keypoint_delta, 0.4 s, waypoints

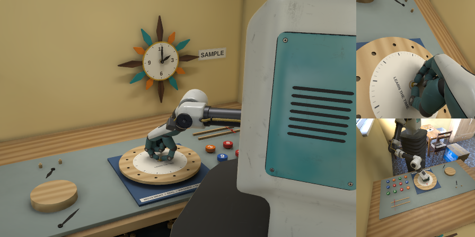R -56 551 1039, 0 100 0, -89 0 45, 1, tips 16 34 107, 18 57 108, 7 44 68, -10 41 60, -22 40 55. Base. Camera 590, 0 37 93, 100 0 0

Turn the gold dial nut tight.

R499501498509500504495501494t500495501i500504499m500500501r500500500l500500500 B500500500
